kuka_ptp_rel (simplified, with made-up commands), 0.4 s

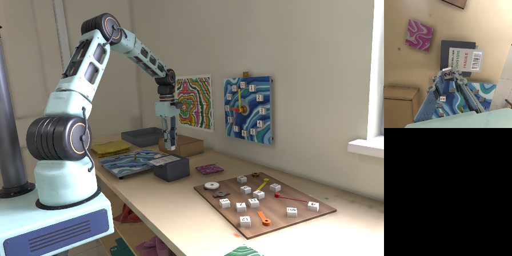R joints -44 35 -15 86 9 61 95, 488 306 133, 0 -1 -100, -93 -37 0, 24. Torso joints 308. Base. Camera -50 -698 404, 54 82 -18, 83 -55 -7

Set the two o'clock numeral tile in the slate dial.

PTP_REL {A1 -8.76, A2 6.92, A3 -1.80, A4 -7.94, A5 3.09, A6 1.22, A7 23.21}
GRIP(0.0)
